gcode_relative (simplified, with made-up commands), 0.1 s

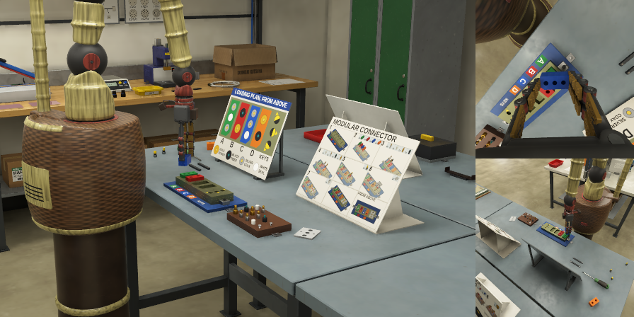R 341 -115 126, 0 1 -100, 85 52 0, 57. Base. Camera -1179 -1857 725, 69 67 -26, 70 -72 0

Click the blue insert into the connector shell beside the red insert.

G91 G1 X-3.1 Y-21.7 Z1.5 A-0.3 B0.0 C-7.8 S45.8
